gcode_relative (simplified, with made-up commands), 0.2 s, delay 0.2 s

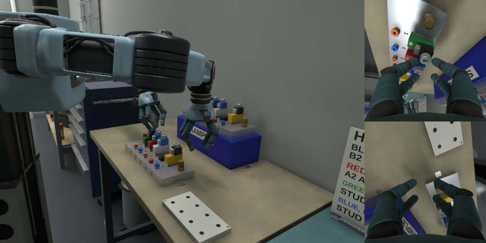R 467 -100 990, 0 0 -100, -100 4 0, 32, tips 19 -24 131, 19 24 131, -19 24 131, -19 -23 131. L 362 165 972, 24 -29 -93, 76 65 0, 24, tips 18 20 131, 19 -20 131, -19 -20 131, -19 20 131. Base. Camera 264 -788 1288, 20 93 -30, 98 -21 2

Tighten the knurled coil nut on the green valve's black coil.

T1 G91 G1 X0.0 Y0.0 Z0.0 A0.0 B0.0 C0.0 S32.0
T2 G91 G1 X-0.1 Y0.0 Z-0.4 A-0.1 B0.0 C0.6 S3.6
T2 M100 (thumb) 0.0 -6.0 0.0
T2 M100 (index) 0.0 5.9 0.0
T2 M100 (middle) 0.0 3.7 0.8
T2 M100 (ring) 0.0 -3.4 0.8
